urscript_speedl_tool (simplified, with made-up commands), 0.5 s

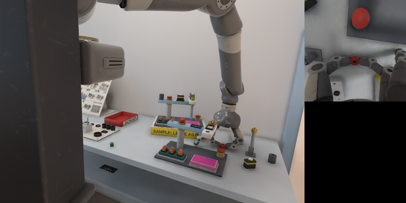R 337 375 807, -2 100 1, -93 -3 37, 19, tips 0 -24 157, 30 115 165, 0 18 159, -30 115 165. Base. Camera 385, 1 21 98, 100 -4 0

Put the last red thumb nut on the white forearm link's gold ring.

speedl(in_tool([0.000, 0.002, -0.067, 0.00, 0.00, 0.00]), a=5)
rq_move(248)
set_thumb([0.000, 0.000, 0.000])
set_index([0.000, -0.024, 0.014])
set_middle([0.000, 0.000, 0.000])
set_ring([0.000, -0.020, 0.013])
set_base([0.000, 0.000, 0.000])
